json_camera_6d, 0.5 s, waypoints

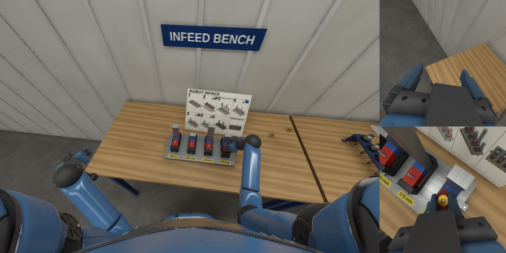R 232 123 870, -31 21 93, 78 -50 37, 27. L -517 137 632, -56 -9 82, 68 -61 40, 94. Base. Camera 851, 0 -61 -79
{"right": {"position": [0.232, 0.123, 0.870], "rotation": [-0.544, -0.839, 0.014, 0.781, -0.500, 0.375], "gripper": 0.027}, "left": {"position": [-0.517, 0.137, 0.632], "rotation": [-0.465, -0.787, -0.406, 0.683, -0.610, 0.401], "gripper": 0.094}, "base": [0.000, 0.000, 0.000]}

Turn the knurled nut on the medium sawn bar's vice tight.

{"right": {"position": [0.232, 0.123, 0.869], "rotation": [0.228, -0.967, 0.114, 0.965, 0.208, -0.159], "gripper": 0.000}, "left": {"position": [-0.517, 0.137, 0.632], "rotation": [-0.465, -0.787, -0.405, 0.683, -0.610, 0.401], "gripper": 0.094}, "base": [0.000, 0.000, 0.000]}
